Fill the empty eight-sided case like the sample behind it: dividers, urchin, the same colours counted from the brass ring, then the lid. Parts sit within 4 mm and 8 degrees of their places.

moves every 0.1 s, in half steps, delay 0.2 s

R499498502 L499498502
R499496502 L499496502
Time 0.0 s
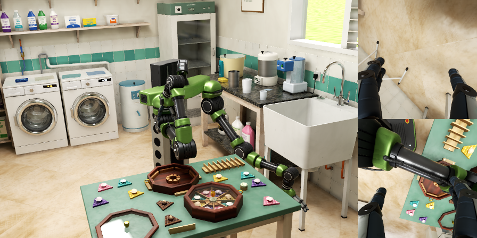C519 R479663711500600500571500429126t500425646i512574647m488574647e499687669 L665821724534588466438548562126t500575645i512426647m488426647e596749792

R499490502e503494502 L499490502e502488497
R500480504e503484502 L499480502e502478497
R500470504e503474502 L499468502e504464498
R500460504e503464502 L499458502e504454498
R499450502e503454502 L499448502e501448498
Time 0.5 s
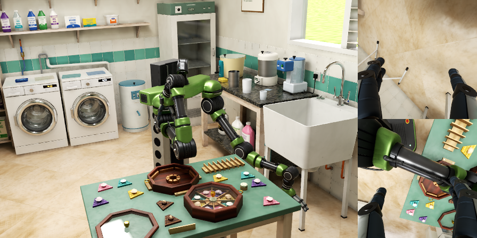C519 R479661711500600500571500429126t500425646i512574647m488574647e499685669 L665819724534588466438548562126t500575645i512426647m488426647e596748792

R499440502e504444500 L499440502e501446498
R499434502e504438500 L499434502e501446498
R500438504e504442500 L499438502e501446498
R500442504e504446500 L499442502e503446499
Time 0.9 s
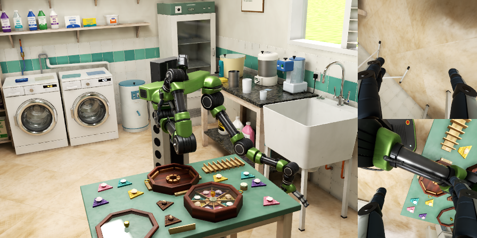C519 R479653711500600500571500429126t500425646i512574647m488574647e499677669 L665811724534588466438548562126t500575645i512426647m488426647e596741792

R501446503e503450502 L499446502e504446498
R499450502e503454502 L501450503e504444498
R499448502e503454502 L501448503e504444498
R498446503e503450502 L499446502e504444498
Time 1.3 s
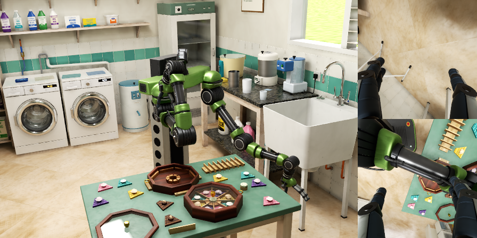C519 R479643711500600500571500429126t500425646i512574647m488574647e500667669 L665801724534588466438548562126t500575645i512426647m488426647e596732792

R498446503e503450502 L499446502e502444497
R498446503e503450502 L499444502e502444497
R501448503e503452502 L499446502e504444498
R501448503e503454502 L499448502e504444498
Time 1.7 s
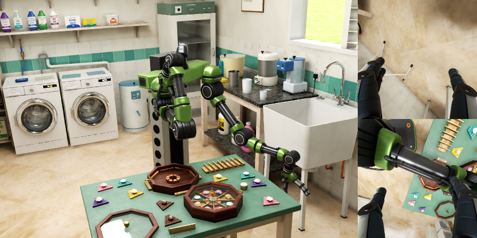C519 R479635711500600500571500429126t500425646i512574647m488574647e499658669 L665793724534588466438548562126t500575645i512426647m488426647e596723792

R501446503e504452500 L499446502e504444498
R499448502e503452502 L499448502e504444498
R498446503e503450502 L499444502e504444498
R498446503e503450502 L499446502e504444498
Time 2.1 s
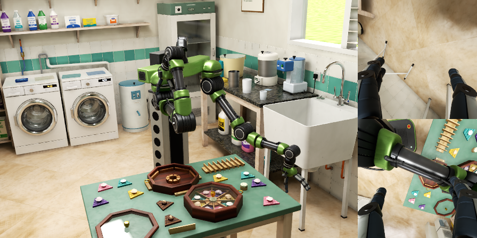C519 R479625711500600500571500429126t500425646i512574647m488574647e499649669 L665783724534588466438548562126t500575645i512426647m488426647e596714792

R500448504e503452502 L499446502e504444498
R501448503e503452502 L499448502e504444498
R501450503e503454502 L501448503e504444498
R499446502e503452502 L501446503e504444498
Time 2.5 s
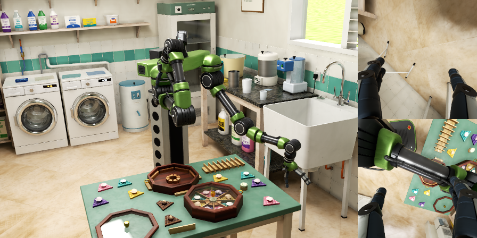C519 R478617711500600500571500429126t500425646i512574647m488574647e499640669 L665775724534588466438548562126t500575645i512426647m488426647e596705792

R498446503e503450502 L501446503e504444498
R498446503e503450502 L499446502e502444497
R500448504e503452502 L499448502e502444497
R500448504e506452501 L499448502e502444497
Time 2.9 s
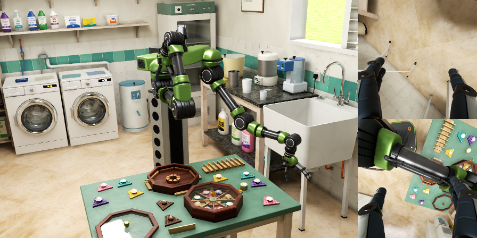C519 R479607711500600500571500429126t500425646i512574647m488574647e499631669 L665765724534588466438548562126t500575645i512426647m488426647e596696792

R501450503e505454503 L499450502e502444497
R499456502e503460502 L499454502e505444496
R498466503e503470502 L499464502e505448496
R498478503 L499476502e505462496
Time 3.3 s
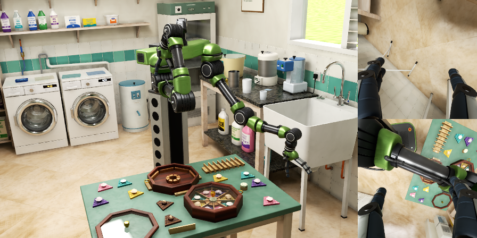C519 R479600711500600500571500429126t500425646i512574647m488574647e499623669 L665758724534588466438548562126t500575645i512426647m488426647e596687792

hold
R501494503
hold
hold
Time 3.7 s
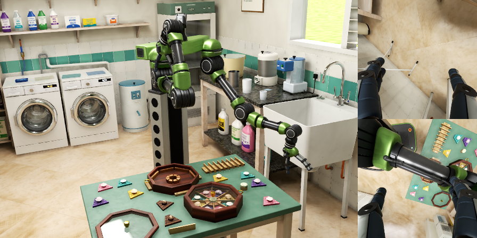C519 R478594711500600500571500429126t500425646i512574647m488574647e499618669 L665752723534588466438548562126t500575645i512426647m488426647e596681792

hold
hold
R498496503 L498494503
R498490503e503494502 L499488502e504486498
R498480503e503484502 L499478502e504476498
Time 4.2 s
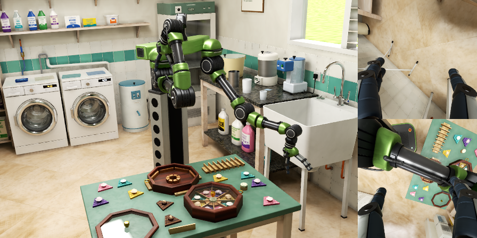C519 R479594711500600500571500429126t500425646i512574647m488574647e499618669 L665752723534588466438548562126t500575645i512426647m488426647e596681792

R500468504e503472502 L499468502e504462498
R500458504e503464502 L498458503e504454498
R500448504e506454501 L500448504e504448498
R498440503e504444500 L501438503e504446498
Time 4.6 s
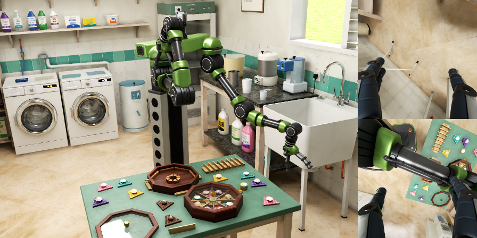C519 R479590711500600500571500429126t500425646i512574647m488574647e499615669 L665748723534588466438548562126t500575645i512426647m488426647e596678792

R499436502e504440500 L501436503e503446499
R499440502e504444500 L499440502e502446497
R501444503e506450501 L499444502e502446497
R500450504e506454501 L499450502e502446497
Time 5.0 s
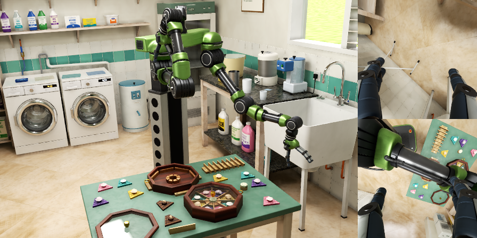C519 R479580711500600500571500429126t500425646i512574647m488574647e499606669 L665738724534588466438548562126t500575645i512426647m488426647e596670792

R500450504e504454500 L499448502e504446498
R498450503e503456502 L499450502e504446498
R498450503e503456502 L498450503e504446498
R498448503e503454502 L498448503e504444498
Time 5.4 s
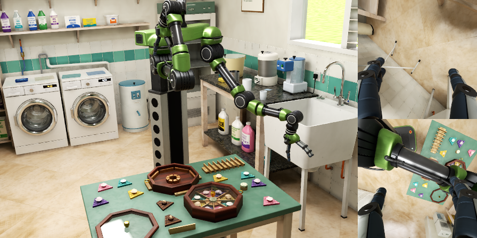C519 R479572711500600500571500429126t500425646i512574647m488574647e499597669 L665730723534588466438548562126t500575645i512426647m488426647e596662792

R500446504e506450501 L498444503e504442498
R500446504e506450501 L501444503e504440498
R500444504e506450501 L501444503e504442498
R500446504e504452500 L501446503e505444496
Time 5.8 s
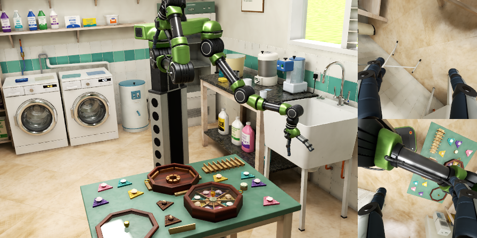C519 R479564711500600500571500429126t500425646i512574647m488574647e499588669 L665722723534588466438548562126t500575645i512426647m488426647e596653792

R498448503e503454502 L499448502e504446498
R498450503e503456502 L499450502e502446497
R498452503e503456502 L499452502e502446497
R501452503e506458501 L498452503e504446498
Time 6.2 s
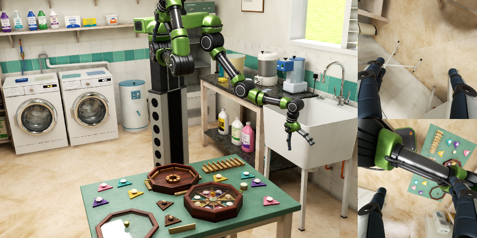C519 R479554711500600500571500429126t500425646i512574647m488574647e499579669 L665712723534588466438548562126t500575645i512426647m488426647e596644792

R501450503e506456501 L498450503e504444498
R500446504e506450501 L498444503e504444498
R500446504e504450500 L499444502e504442498
R498448503e503452502 L499446502e505442496
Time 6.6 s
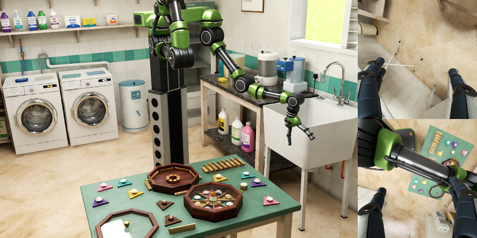C519 R479546711500600500571500429126t500425646i512574647m488574647e499571669 L665704723534588466438548562126t500575645i512426647m488426647e596636792

R498450503e503454502 L499448502e505442496
R498448503e504452500 L500448504e504444498
R500448504e506452501 L500448504e504444498
R500448504e506452501 L500448504e504444498
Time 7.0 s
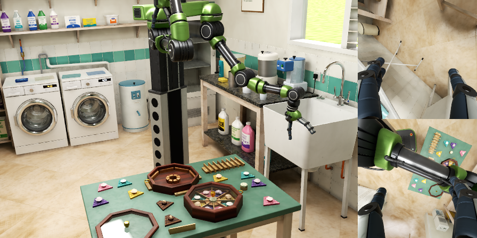C519 R479538711500600500571500429126t500425646i512574647m488574647e499562669 L665696723534588466438548562126t500575645i512426647m488426647e596627792

R500452504e506456501 L499450502e505442496
R500458504e505464503 L499458502e506442494
R498468503e505474503 L499468502e506450494
R498480503 L498480503e505466496
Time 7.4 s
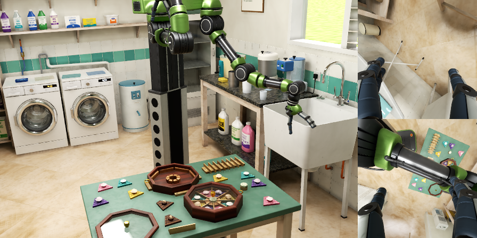C519 R479528711500600500571500429126t500425646i512574647m488574647e499553669 L665686723534588466438548562126t500575645i512426647m488426647e596618792

hold
hold
hold
hold
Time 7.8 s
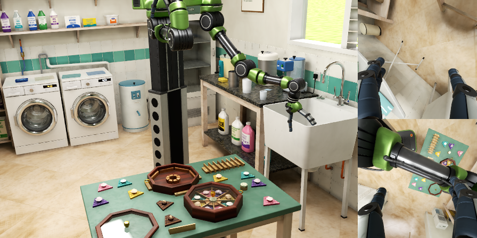C519 R478525711500600500571500429126t500425646i512574647m488574647e499549669 L665683723534588466438548562126t500575645i512426647m488426647e596612792

B501499498
R500498504 B503494489
B506486476
B510478462
B513471450
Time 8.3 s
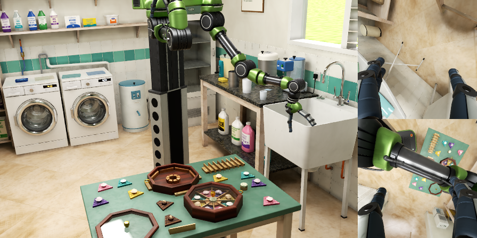C519 R477525711500600500569500428126t500425646i512574647m488574647e497549668 L663683719533588465439548563126t500575645i512426647m488426647e596612790

B516464440
B517459432
B518456426
B518455423
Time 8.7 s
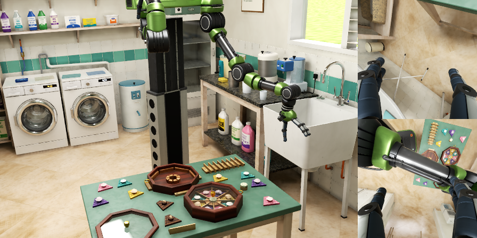C519 R459525703500600500559500420126t500425646i512574647m488574647e472550658 L645683687528588461448548571126t500575645i512426647m488426647e587612765

B519455423
B518456425
B517459429
B515463436
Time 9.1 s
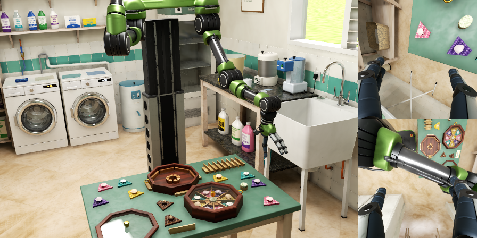C519 R422525694500600500538500407126t500425646i512574647m488574647e430549649 L599683634518588456467548581126t500575645i512426647m488426647e565612728

B513469446
B511475457
B508483470
B505491483
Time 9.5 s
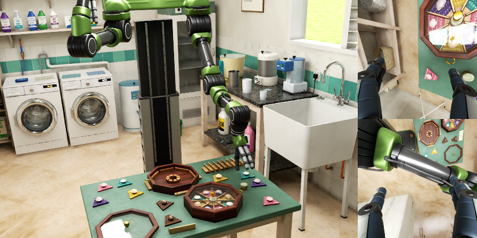C519 R397526694500600501522500403126t500425646i512574647m488574647e394549649 L562683606511588454481548586126t500575645i512426647m488426647e541612701

hold
hold
hold
hold
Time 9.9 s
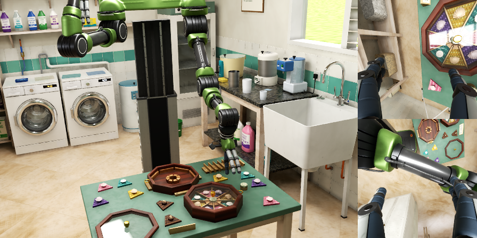C519 R389525696500600500516500401126t500425646i512574647m488574647e383549650 L549683598508588453486548587126t500575645i512426647m488426647e533612694

hold
hold
hold
hold
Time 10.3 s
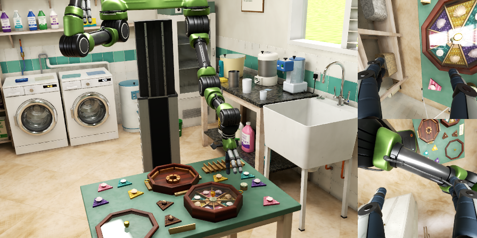C519 R390525696500600500516500401126t500425646i512574647m488574647e383549650 L549683598508588453486548587126t500575645i512426647m488426647e533612694

hold
hold
R507498495515502490500t500508500i500492500m500492500 L496504511498506499500t500491500i500509500m500509500
R507500481532506477500t500512500i500488500m500488500 L484508519498514496500t500488500i500512500m500512500
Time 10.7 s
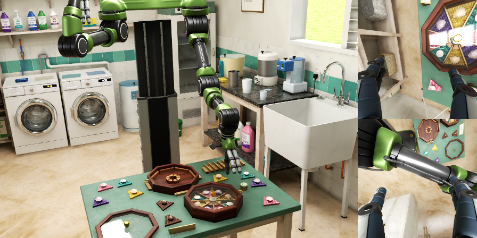C519 R389525695500600500516500401126t500425646i512574647m488574647e383549650 L549683598508588453486548587126t500575645i512426647m488426647e533612694

R507502460556512461500t500511500i500489500m500489500 L475518531500522493500t500489500i500511500m500511500
R507506441570518448500t500510499i500490499m500490499 L470524540501528491500t500489500i500511500m500511500
R504514421582524439500t500511500i500489500m500489500 L464530553502534489500t500489500i500511500m500511500
R502524406590528434500t500511500i500489500m500489500 L461536563502538489500t500489500i500511500m500511500
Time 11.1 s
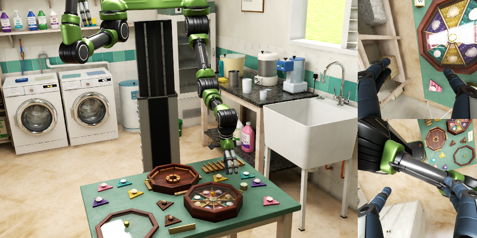C519 R392525692515597521514519403107t500437646i512561647m488561647e381557651 L546685601506587452494549587107t500563646i512439647m488439647e532615697

R499538395593532432500t500512500i500488500m500488500 L462538573504538489500t500489500i500511500m500511500
R496550389593536432500t500511500i500489500m500489500 L464538576506538490500t500489500i500511500m500511500
R492566387589540436500t500511500i500489500m500489500 L467536580508538491500t500489500i500511500m500511500
R487578388586542441500t500511500i500488500m500488500 L469534584510536492500t500489500i500511500m500511500
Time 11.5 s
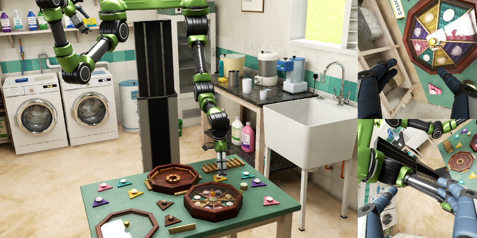C519 R392528678549567556514557419083t500449646i512549647m488549647e379581660 L540691609502588452514547587083t500551646i512451647m488451647e528623707

R486590394580540447500t500512500i500488500m500488500 L473532586512534491500t500489500i500512500m500512500
R486598401577538452500t500512500i500488500m500488500 L474532587512534491500t500488500i500512500m500512500
R488604410571538458500t500504499i500497499m500497499 L479530587512534491500t500487500i500512500m500512500
R491610416569536462500t500513497i500490498m500490498 L481528588512534491500t500487500i500513500m500513500
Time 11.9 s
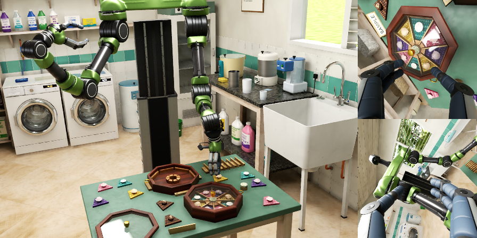C519 R391541657580505560527586457051t500465646i512533647m488533647e381604675 L534697625497591458537540584052t500535646i512466647m488466647e525629719

R493614424566536467500t500504499i500497499m500497499 L482526589512532491500t500487500i500513500m500513500
R494618431565534469500t500513497i500490498m500490498 L484524590514532492500
R497620438563532472500t500498501i500500501m500500501 L487522590514530492500t500491497i500507498m500507498
R498624443560532473500 L489520591514530492500t500496499i500504499m500504499
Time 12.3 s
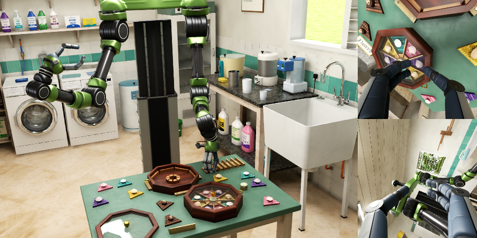C519 R389559641586465536542590487034t500475644i512526646m488526646e387619690 L530703640494594466555532577021t500519646i512481647m488481647e523634730

R500626449560530477500t500494502 L492520593514530492500t500492497i500506498m500506498
R501628454559530479500 L494518594514532492500t500484493i500512495m500512495
R504628461561528480500 L496516593514530492500t500499500i500501500m500501500
R507630465560528482500 L498514594514530492500t500495498i500505499m500505499
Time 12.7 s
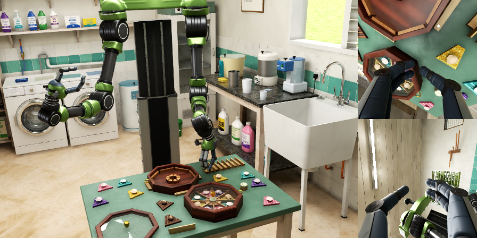C519 R388578631583445507554584508034t500474645i512525646m488525646e394629704 L528706654493596474568523569009t500513644i512487646m488487646e522636742

R508632470558528483500 L501512593516530493500t500509504i500495503m500495503
R511632474560528484500 L503510594517530491500
R511632477562526485500 L505510594517530491500t500507503
R512632479564526486500 L508510593517530491500
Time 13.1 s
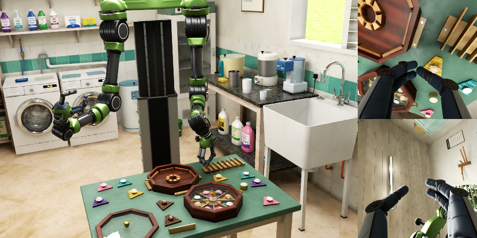C519 R389603623574440469567569527035t500473645i512525647m488525647e401634717 L527709672494599485582513556001t500509643i512490645m488490645e522638754

R510632483564526486500 L511512588517530491500
R511632485568526487500 L512518579517528491500
R508630486572528484500 L508528561511520493500
R507626488576528485500 L505536542506512497500
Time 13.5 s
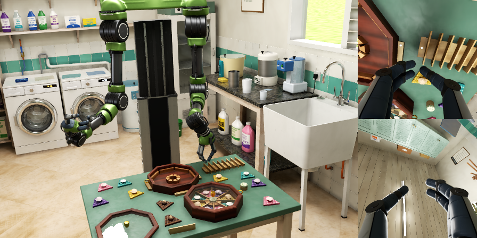C519 R390626618562452438578550538035t500473645i512525647m488525647e408637730 L528711687498600496591504541008t500513645i512488646m488488646e523637766

R502614489577528483500 L504540525
R499600490577528483500 L502536513
R497580489575528483500 L500530507
R498564492570526483500 L499520502
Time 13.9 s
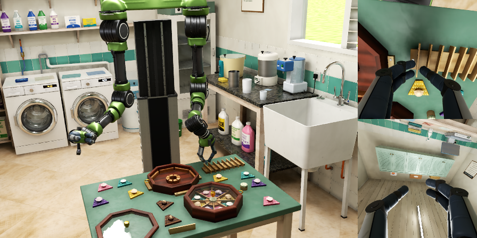C519 R391648615547480414588524542035t500473645i512525647m488525647e415638743 L529717695500600500594500534008t500513645i512488646m488488646e524637771

R500550493567524481500 L500512500
R503544495563524479500 L500506500
R510542499563522479500
R516544505565522480500
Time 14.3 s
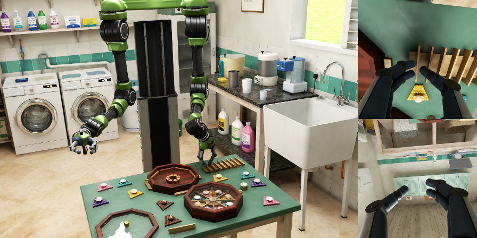C519 R390659613534509406594502534035t500473645i512525647m488525647e418637750 L529720695500600500594500534008t500513645i512488646m488488646e524637770

R522550513567522481500
R528560523570524483500
R531576534574524485500
R534588548579524488500
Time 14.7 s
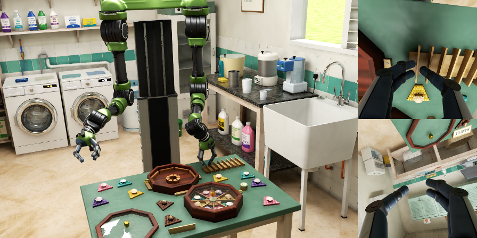C519 R392667613525541412596480518035t500473645i512525647m488525647e416637749 L529721695500600500594500534008t500513645i512488646m488488646e524637770

R534596561581524492500
R531598574583524497500
R525596584581522504500
R521594591578520509500 L501500503
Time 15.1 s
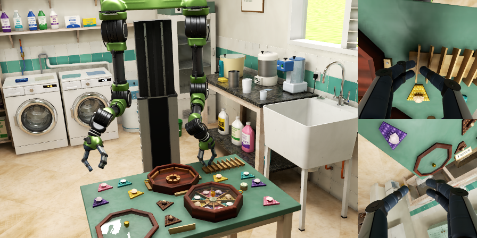C519 R398685622517577439595471489035t500473645i512525647m488525647e414638741 L529721695500600500594500534008t500513645i512488646m488488646e524637770

R514584594574518513500
R511572592568516514500
R507554578556514512500
R504536560541510510500 L499500502
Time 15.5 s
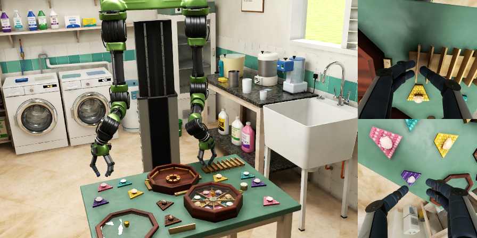C519 R401701637507597477594486467035t500473645i512525647m488525647e413637732 L529721695500600500594500534008t500513645i512488646m488488646e524637770

R501520538524506507500
hold
R500502507504500500500
hold
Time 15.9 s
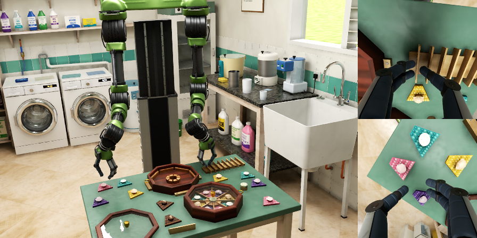C519 R401707647500600498592499461035t500473645i512525647m488525647e414637726 L529721695500600500594500534008t500513645i512488646m488488646e524637770

hold
hold
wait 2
R498498503
hold
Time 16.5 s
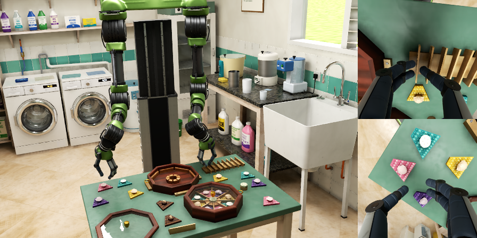C519 R401707648500600501592500461035t500473645i512525647m488525647e414637726 L529721695500600500594500534008t500513645i512488646m488488646e524637770

hold
hold
L502510501
L502522501
L502526501
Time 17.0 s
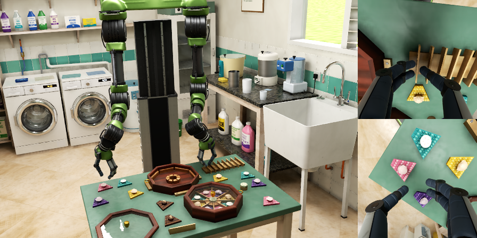C519 R401707648500600501592500461035t500473645i512525647m488525647e414637726 L529721695500600500594500534008t500513645i512488646m488488646e524637770

L502524501t500497500i500504500m500504500
L500514500t500496500
Lt500496500i500505500m500505500
Lt500496500i500505500m500505500
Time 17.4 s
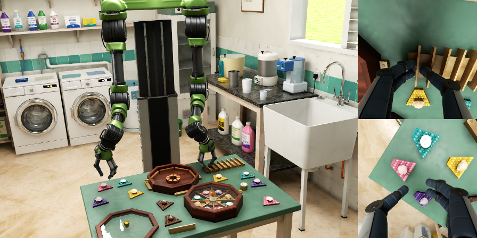C519 R401707648500600501592500461035t500473645i512525647m488525647e414637726 L530725694500600500594500534007t500513645i512488646m488488646e524637768

Lt500501500i500501500m500501500
Lt500495497i500504498m500504498
Lt500489495i500507496m500507496
L501500503t500485493i500510495m500510495
